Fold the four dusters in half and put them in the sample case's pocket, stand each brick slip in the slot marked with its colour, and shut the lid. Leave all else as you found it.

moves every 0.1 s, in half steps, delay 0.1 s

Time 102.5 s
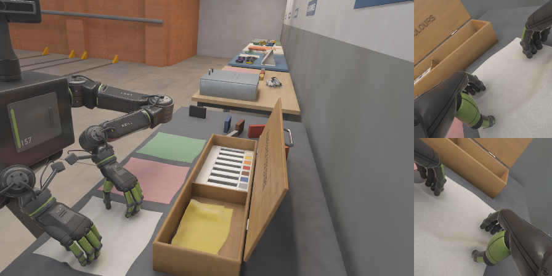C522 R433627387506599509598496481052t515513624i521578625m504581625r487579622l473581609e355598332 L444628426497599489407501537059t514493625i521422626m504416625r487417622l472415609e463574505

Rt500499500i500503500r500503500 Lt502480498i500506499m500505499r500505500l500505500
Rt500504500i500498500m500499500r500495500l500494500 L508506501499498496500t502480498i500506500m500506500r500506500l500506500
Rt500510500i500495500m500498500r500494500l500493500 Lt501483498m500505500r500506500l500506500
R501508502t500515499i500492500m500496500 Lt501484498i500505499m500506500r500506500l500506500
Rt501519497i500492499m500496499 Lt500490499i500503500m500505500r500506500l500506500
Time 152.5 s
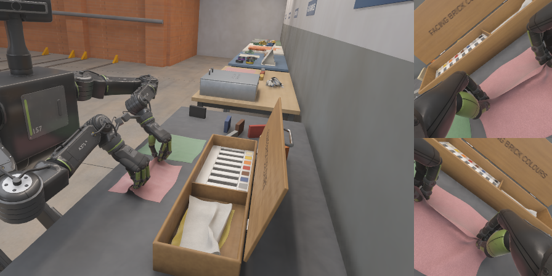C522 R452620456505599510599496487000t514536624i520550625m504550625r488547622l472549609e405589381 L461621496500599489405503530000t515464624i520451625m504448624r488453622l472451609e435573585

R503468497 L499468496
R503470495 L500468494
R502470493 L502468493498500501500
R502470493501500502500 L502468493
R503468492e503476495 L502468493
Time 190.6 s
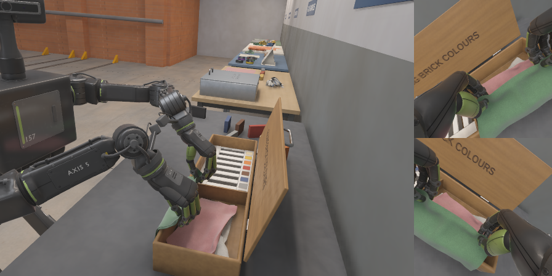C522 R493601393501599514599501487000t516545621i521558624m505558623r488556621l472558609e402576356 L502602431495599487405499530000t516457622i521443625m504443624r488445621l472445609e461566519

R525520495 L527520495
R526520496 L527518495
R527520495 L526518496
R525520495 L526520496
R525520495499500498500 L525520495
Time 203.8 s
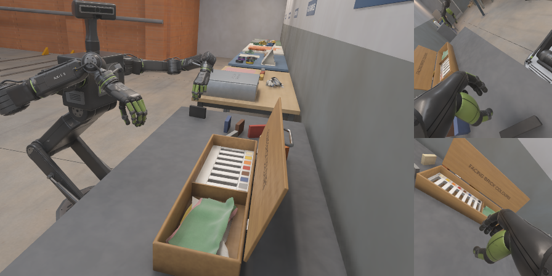C522 R445578487517598495593483469037t515521624i521573626m504573625r487573621l472575610e345566483 L493597641500600500534500594037t515479624i524428625m506427625r490460566l479461560e453570712

B492528500
B494521500
B495514500
B497507500
hold
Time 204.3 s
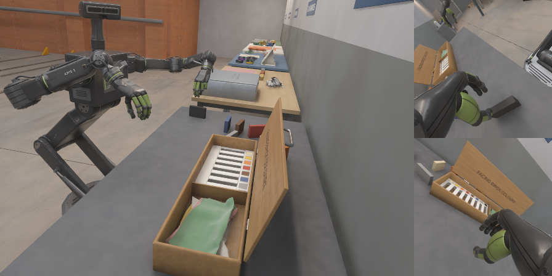C522 R445578499517598495593483469037t515521624i521573626m504573625r487573622l472575610e346566493 L494597653500600500534501594037t515479624i524428625m506427625r490460566l479461560e453570722

hold
hold
hold
hold
L498506504
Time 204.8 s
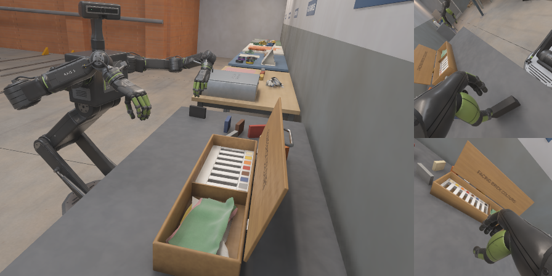C522 R445579499517598495593483469037t515521624i521573626m504573625r487573621l472575610e346566494 L494596653500600500534500594037t515479624i524428625m506427625r490460566l479461560e453570722

L498514504500502500500t500499500i500501500
L497524505i501500500
L498532507500502500500i500501500
L498536507t500496500i500502500m500502500r500500499l500500499
L498538504t499500500i500501500m501500500l500500499
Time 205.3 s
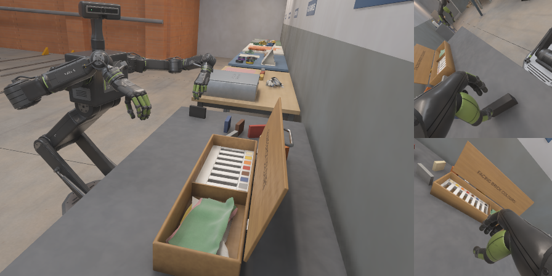C522 R445578499517598495593483469037t515521624i521573626m504573625r487573621l472575610e346566494 L494603654500600500535500594035t515478624i524428625m506427625r490460566l479461560e452573723

L498540504t500496500i500503500m500502500
L498540504t500501500i500501500m500501500l500500501
L498536501i500499500r500500501l500500501
L498530501502502499500t500501500i500499500
L498522501
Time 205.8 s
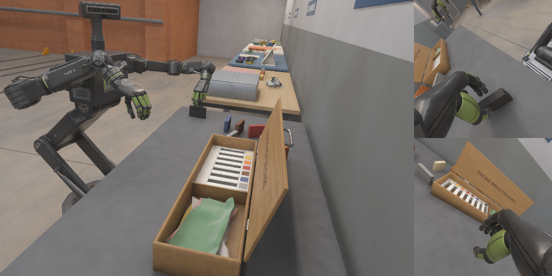C522 R445578499517598495593483469037t515521624i521573626m504573625r487573621l472575610e346566494 L493612655500600500535500594032t515477624i524431625m506429625r490460566l479461560e451576724

L498514501
L498506501
hold
hold
L499498498t500496500i500503500m500504500
L497498497498498501500t500495499m500502499r500500499l500500499
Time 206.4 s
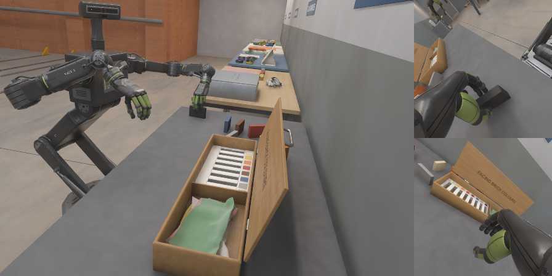C522 R445578499517598495593483469037t515521624i521573626m504573625r487573621l472575610e346566494 L494616655500600500536500593032t515477624i524430625m506429625r490460566l479461560e451577724

Lt500497500i500505500m500504500r500499500l501500500
L497496500t500497500i500505500m500504500
Lt500498501i500505500
Lt500497500i500505500m500504500
Lt500497500i500506500m500504500
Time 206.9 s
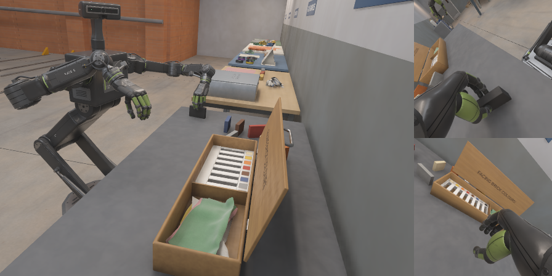C522 R445578499517598495593483469037t515521624i521573626m504573625r487573622l472575610e346566494 L493616654499600500535500594021t515472624i524436626m506435625r490459566l479461560e451577724

Lt500496500i499500500m500504500
Lt500501500m500504500
L498500501t500498500i499504499m500501500
Lt501488497i499510498m500505498r500500498l500500498
Lt502478493i499513496m499509496r500500497l500500497
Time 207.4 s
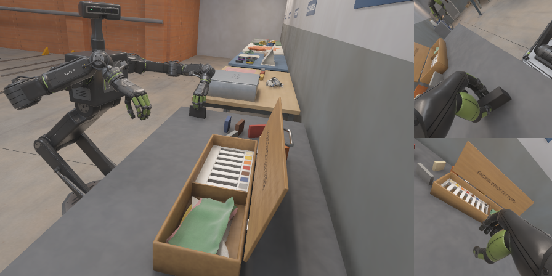C522 R445578499517598495593483469037t515521624i521573626m504573625r487573622l472575610e346566494 L493616654499600500535500594018t515471625i523438626m506439626r490459566l479461560e451577724

Lt502474490i498514495m499511495
Lr500500497l501500497
Lt502475491i497515495m500512495r500500497
Ll501500498
Lr500500497l500500498
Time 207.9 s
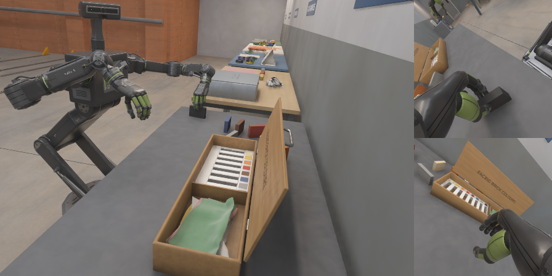C522 R445578499517598495593483469037t515521624i521573626m504573625r487573621l472575610e346566494 L493616654499600500535501594014t515469624i524440626m506439625r490460562l479461556e451577724

hold
L498496501r500500497l500500498
L498484501
L498468501
L498450494r499499498l500499499
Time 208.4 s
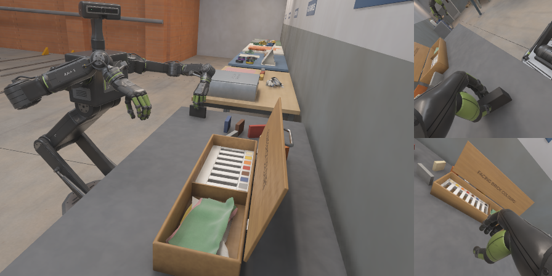C522 R445578499517598495593483469037t515521624i521573626m504573625r487573622l472575610e346566494 L493613654499600500535500594014t515469624i523440626m507440625r491460558l479461553e451576724

L497440484e511474491
L497436460
L497440442r500499499l500499499
L498454433
L496466434
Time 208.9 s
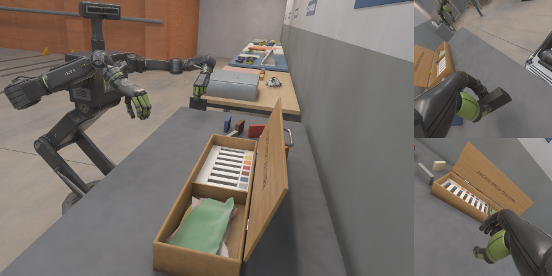C522 R445578499517598495593483469037t515521624i521573626m504573625r487573621l472575610e346566494 L493600645499600500535500594014t515469624i523440626m507440625r490459557l478459552e455572719

L495472436t503475490r500498499l500499499
L498474436
L498478436499498498500
L496480434
L497480432499498498500
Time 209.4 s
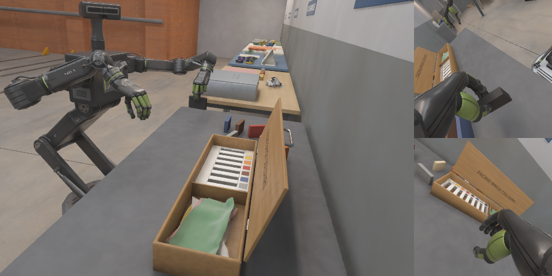C522 R445578499517598495593483469037t515521624i521573626m504573625r487573622l472575610e345566494 L493594627500600500535500594014t515469624i523440626m507440625r490457556l478458550e462569706

L495482430500496500500e518484445
L497484429500496500500e514484446
L497484429499496498500e513484444
L497484426499496498500
L496488425500494500500
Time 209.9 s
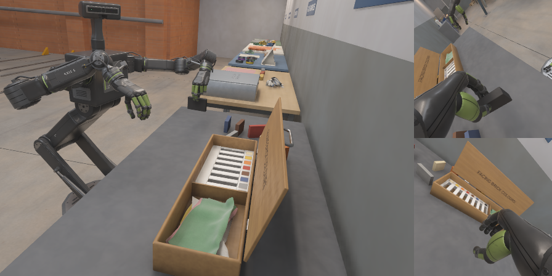C522 R445578499517598495593483469037t515521624i521573626m504573625r487573622l472575610e345566494 L493590607500600500532500595014t515469624i523440626m507440625r490457556l478458550e467566691

L496488422500494500500
L497488423499494498500
L497490420499494498500
L496492419499494498500
L496494425499494498500e491482431
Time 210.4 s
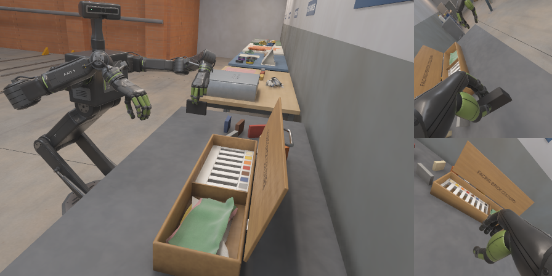C522 R445579499517598495593483469037t515521624i521573626m504573625r487573622l472575610e345566494 L492589585500600500526500596014t515469624i523440626m507440625r490457556l478458550e468563672

L496496434499494498500
L498494452500494500500
L498494467
L498496486
hold
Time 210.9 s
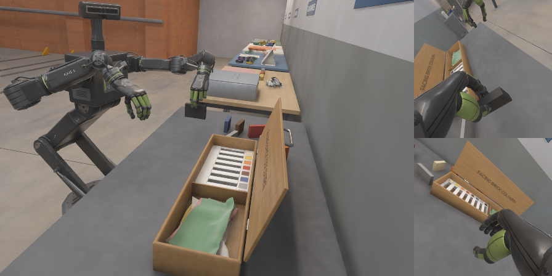C522 R445579499517598495593483469037t515521624i521573626m504573625r487573622l472575610e346566494 L492588571500600501522499597014t515469624i523440626m507440625r490457556l478458550e465559657

L497496503499500498500
hold
hold
hold
B502496500
Lt504475491i498515494 B507490500
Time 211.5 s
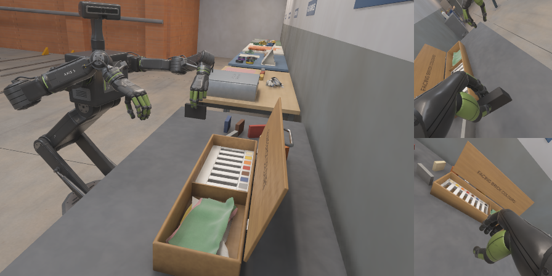C522 R445578499517598495593483469037t515521624i521573626m504573625r487573621l472575610e346566494 L492588571501600500522500597014t515469624i523440626m507440625r490457556l478458550e465559656

B512482500
B516474500
B520467500
B525461499
B528456499
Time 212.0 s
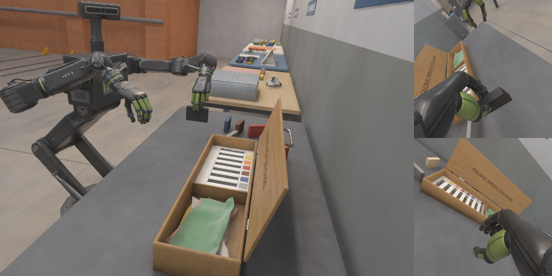C522 R448578487517598495593483469037t515521624i521573626m504573625r487573622l472575610e349566481 L495588559500600500522500597014t516469624i524440626m507440625r490457556l478458550e468559644

B531451500
B534447500
B536443499
B537441499
B538440500
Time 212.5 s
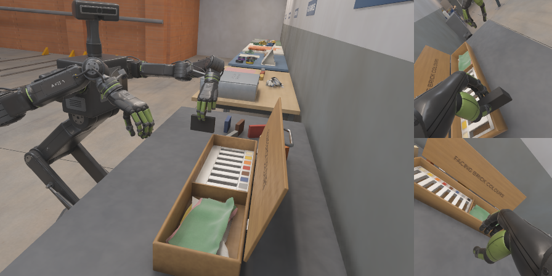C522 R456579452517598495593483468037t515521624i521573626m504573625r487573622l472575610e357566443 L503588523500600500523500597014t516469624i524440626m507440625r490457556l478458550e477559605

B538440500
B538440500
B537442499
B535445499
B533448500
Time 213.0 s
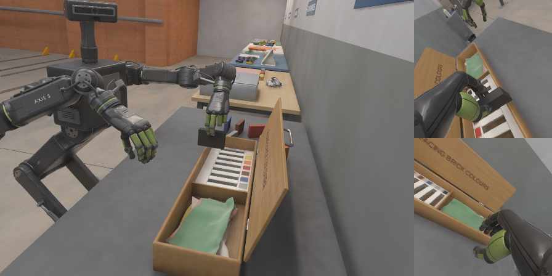C522 R463579419517598495593483468037t515521624i521573626m504573625r487573622l472575610e364566414 L511588490501600500523500597014t516469624i524440626m507440625r490457556l478458550e484559576

B530453500
B526459500
B522464499
B518471500
B515478500
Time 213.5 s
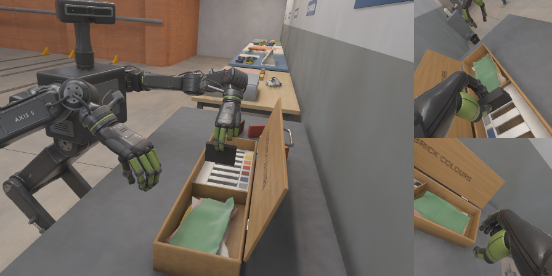C522 R470579391516599495593483468037t515521624i521573626m504573625r487573621l472575610e370566386 L517588462500600500523500597014t516469624i524440626m507440625r490457556l478458550e491559549

B510485500
B505492500
hold
hold
L498496504
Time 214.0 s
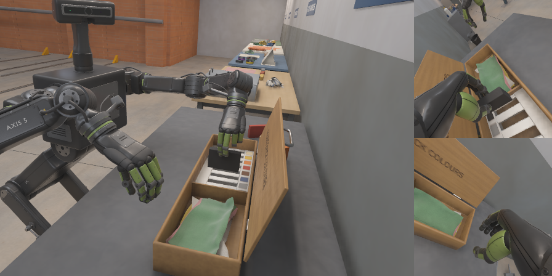C522 R472579383517598495593483468037t515521624i521573626m504573625r487573621l472575610e372566378 L519588454500600500523500597014t516469624i524440626m507440625r490457556l478458550e493559540

hold
hold
hold
hold
hold
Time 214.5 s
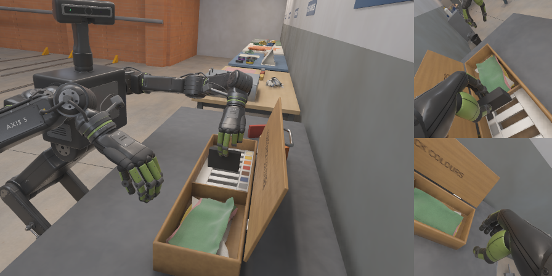C522 R472579383517598495593483468037t515521624i521573626m504573625r487573622l472575610e372566378 L519588454500600500523500597014t516469624i524440626m507440625r490457556l478458550e493559540

hold
L497506500
L497516497500498500500
L496526495
L496532495500498500500
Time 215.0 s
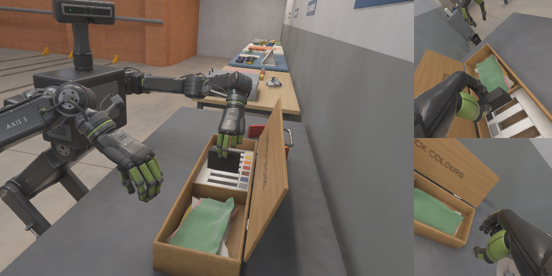C522 R472579383517598495593483468037t515521624i521573626m504573625r487573621l472575610e372566378 L519591453500600500522500598014t516469624i524440626m507440625r490457556l478458550e493561540

L495540497
L497542500
L498538501
L500534503
L498526504
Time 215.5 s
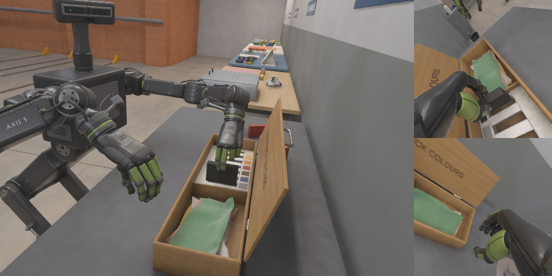C522 R472579383517598495593483468037t515521624i521573626m504573625r487573622l472575610e372566378 L518601452500600500521500598014t516469624i524440626m507440625r490457556l478458550e493567540

L498516504
hold
hold
L498498501
hold
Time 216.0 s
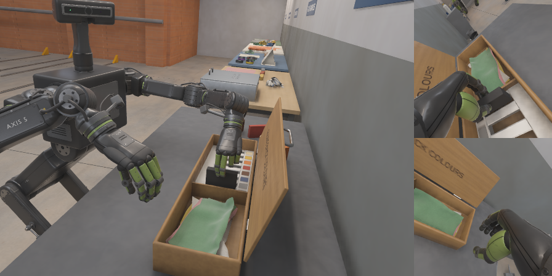C522 R472579383517598495593483468037t515521624i521573626m504573625r487573622l472575610e372566378 L518606452500600500521500598014t516469624i524440626m507440625r490457556l478458550e493570541

hold
L498500504502498499500
L498504501
L498506501
L498506501
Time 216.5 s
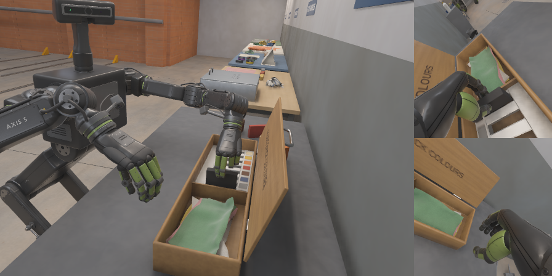C522 R472579383517598495593483468037t515521624i521573626m504573625r487573621l472575610e372566378 L518607452501600501521499598014t516469624i524440626m507440625r490457556l478458550e493570541

L498506504
L498506504
L498504501
L498504501
L498506501
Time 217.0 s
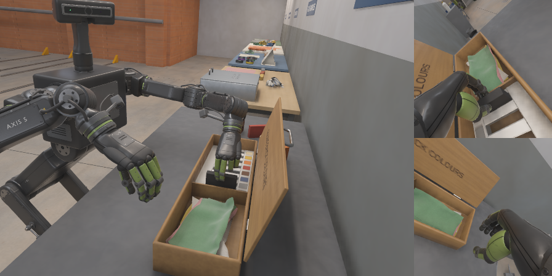C522 R472579383517598495593483468037t515521624i521573626m504573625r487573621l472575610e372566378 L518609452501600501521499598014t516469624i524440626m507440625r490457556l478458550e493571541

L498506504
L498506504
L500506503
L498506501
L498504501
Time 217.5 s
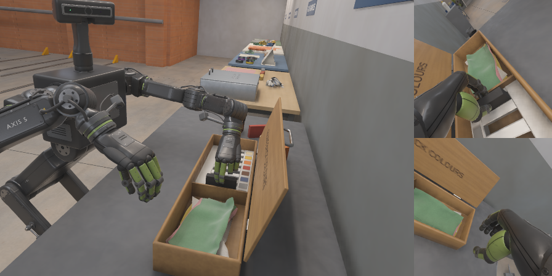C522 R472579383517598495593483468037t515521624i521573626m504573625r487573622l472575610e372566378 L518612452501600501521499598014t516469624i524440626m507440625r490457556l478458550e493573541

L497504503e502496496
L498504504
L500504503500500500500
L500508503
L498496501500500500500
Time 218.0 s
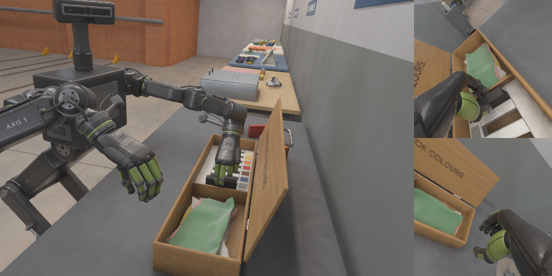C522 R472578383517598495593483468037t515521624i521573626m504573625r487573622l472575610e372566378 L518614452501600501521499598014t516470624i524441626m507440625r490457556l478458550e493573541

hold
hold
hold
hold
hold
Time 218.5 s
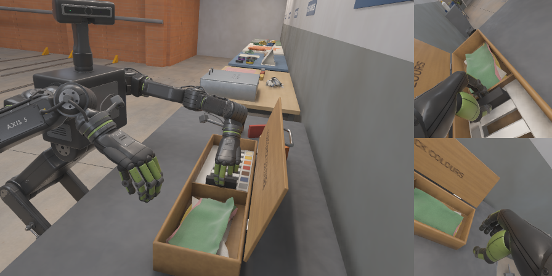C522 R472579383517598495593483468037t515521624i521573626m504573625r487573621l472575610e372566378 L518613452501600501521499598014t516470624i524441626m507440625r490457556l478458550e493573541

L498498504t503482494i498511496m499508496
Lt501495499i500503499m500502499
Lt500501500i500499500m500499500
Lt500503500i500497500m500497500
Lt500504500i499496500m500496500
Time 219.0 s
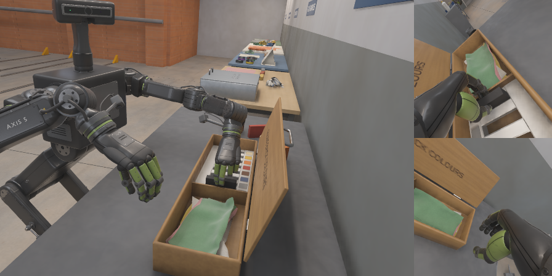C522 R472579383517598495593483468037t515521624i521573626m504573625r487573622l472575610e372566378 L518613452501600501521499598018t516471625i524439626m507439625r490457556l478458550e493573541

Li500497500
Lt500501500i500496500r500501501l500501501
Lt500498500i500498500r500501502l501503503
Lt499499500i500498500m499498500r500502506l500501504
L500498503t499499500r500501504l501502504
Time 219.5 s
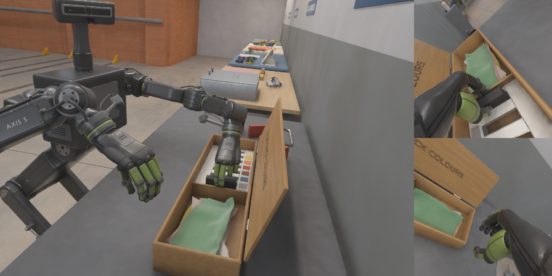C522 R472579383517598495593483468037t515521624i521573626m504573625r487573622l472575610e372566378 L518614452501600501521499598024t516473625i523434626m507435625r490458558l478460553e493573541

L500496506r500502506l501501505
L500486506r500501505l501501504
L498476504t500501500i500498499m500498500r500501505l500500503
L498462501r500500502
L498458501r500500501l500500501
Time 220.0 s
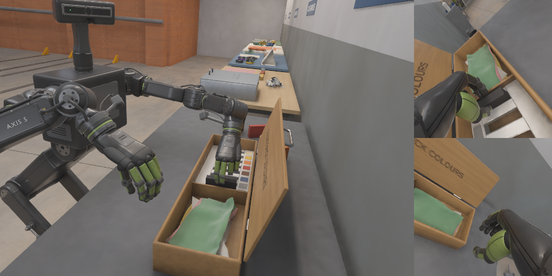C522 R472579383517598495593483468037t515521624i521573626m504573625r487573622l472575610e372566378 L518610453501600501521499598026t515473624i524433625m506433625r490460565l479461558e493572542

L498472501t500501500l500500501
L497490503
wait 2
L500498503
Lt500501500i500499500m500499500
L500484506t500502500
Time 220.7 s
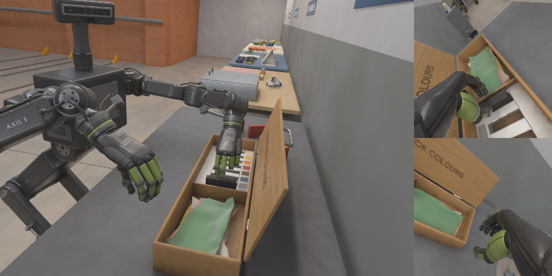C522 R472579383517598495593483468037t515521624i521573626m504573625r487573622l472575610e372566378 L519606453501600501521499598028t515474624i524432625m506432625r490460566l478461559e493569541

L500462513500498500500m500499500
L506450537500492500500t500502500i500498500m500498500
L512454572500482500500i500499500m500499500e514478572
L515466598500476500500t500502500i500498500m500498500
L516478605498474501500
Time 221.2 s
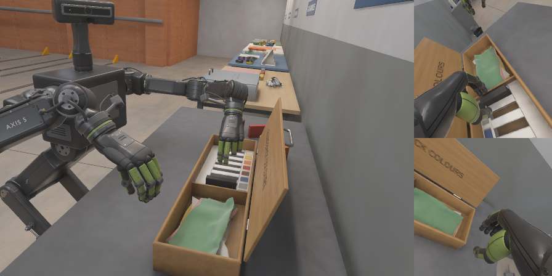C522 R472578383517598495593483468037t515521624i521573626m504573625r487573621l472575610e372566378 L521596466501600501509498600032t515477624i524429625m506430625r490460566l478461559e495565555

L515490598498474501500
L515496590500476500500
L513496586500476500500
L513496586501474502500e484498580
L513498589501474502500e480496578
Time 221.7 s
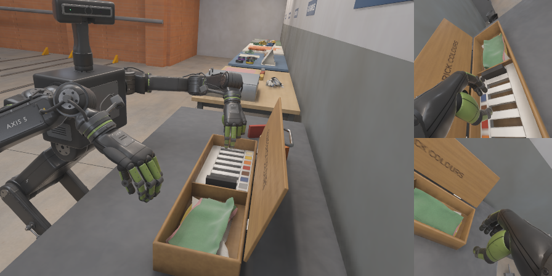C522 R472579383517598495593483468037t515521624i521573626m504573625r487573622l472575610e372566378 L524595487501600501488499599034t515478624i524428625m506428625r490460566l478461559e494566575

L513498589500474500500e477494575
L513498586500474500500
L513500586500472500500
L513498586498472501500
L515500588498472501500
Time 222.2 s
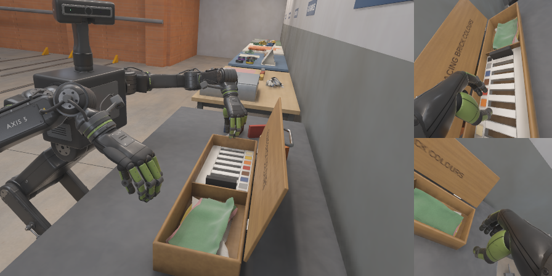C522 R472578383517598495593483468037t515521624i521573626m504573625r487573622l472575610e372566378 L528595510500600501463499593034t515478624i524428625m506428625r490460566l478461559e488566595

L515500588500472500500
L512500587500470500500
L511500586500470500500
L513500586500468500500
L512502585500468500500e460492545
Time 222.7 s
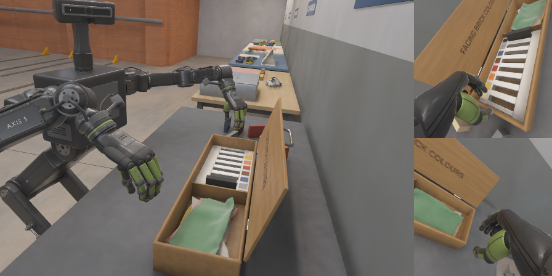C522 R472578383517598495593483468037t515521624i521573626m504573625r487573621l472575610e372566378 L532596533500600500439500580034t515478624i524428625m506428625r490460566l478461559e477566611

L512502585501468502500
L511502580500470500500
L510502570500472500500
L509502556500476500500
L507500542500482500500
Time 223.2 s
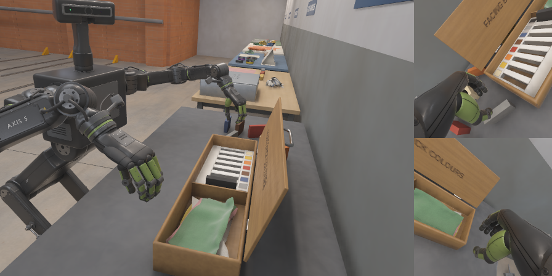C522 R472578383517598495593483468037t515521624i521573626m504573625r487573622l472575610e372566378 L535597553500600500420500560034t515478624i524428625m506428625r490460566l478461559e467565622

L502500524502490499500
hold
L498498501
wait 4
L500498500
hold
hold
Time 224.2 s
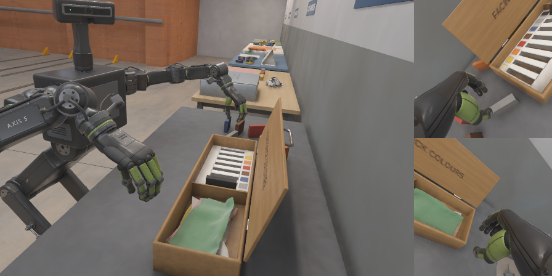C522 R472578383517598495593483468037t515521624i521573626m504573625r487573621l472575610e372566378 L536597558500600500416500554034t515478624i524428625m506428625r490460566l478461559e464565624

L498500501
L497508500
L495520497
L493530495498500501500
L493540495t500499500i500501500m500501500
L495546497
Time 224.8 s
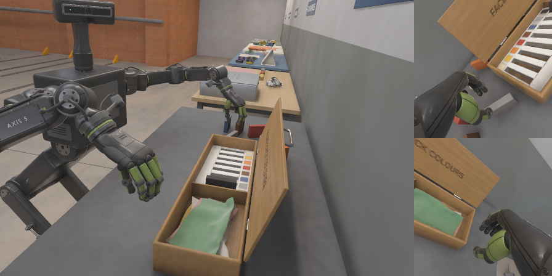C522 R472578383517598495593483468037t515521624i521573626m504573625r487573622l472575610e372566378 L536601557500600500416500554034t515478624i524428625m506428625r490460566l478461559e464566624

L496550498t500498500i500499500
L497546500t500499500i500501500
L498538501i500499500
L498528501i500502500m500501500
L498520501
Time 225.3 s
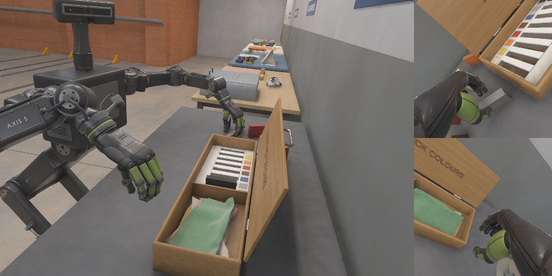C522 R472578383517598495593483468037t515521624i521573626m504573625r487573621l472575610e372566378 L535614556499600499416500554032t515476624i524429625m506429625r490460566l478461559e463569625

L498510501
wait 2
Lt500499500i500499500
Lt501495499i500501500m500503499r500500499
Lt500495500i500504500m500505500r499500500
hold
